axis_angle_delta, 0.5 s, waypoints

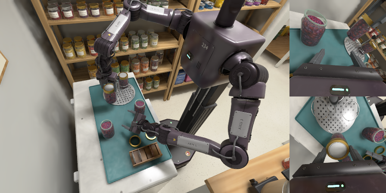R 548 -179 1060, 0 0 -100, -83 56 1, 73. L 489 2 951, 47 -77 -44, -58 -64 50, 85. Base. Camera 599 457 1729, -27 -58 -77, -93 35 7

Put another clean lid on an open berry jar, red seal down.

right position: -1.5 -13.0 0.2; rotation: -0.02 -0.01 1.00 35.2; gripper: 6.4
left position: -0.4 6.5 0.2; rotation: -0.35 0.62 0.71 56.7; gripper: 8.1
base: 0.0 0.0 0.0
